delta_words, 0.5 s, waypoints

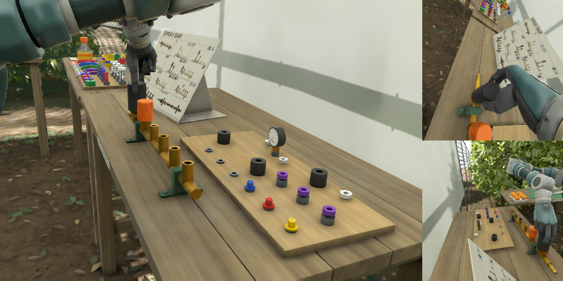R -200 220 1031, 0 100 -1, -7 1 100, 45, tips 15 15 124, 24 75 126, 5 75 125, -10 43 56, -22 42 51. Base. Camera 369, 1 34 94, 100 -4 0

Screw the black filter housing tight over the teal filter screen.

R right 1 cw 22 close 15t501515498i498493499m500492498r500500501l500500500 B500500500
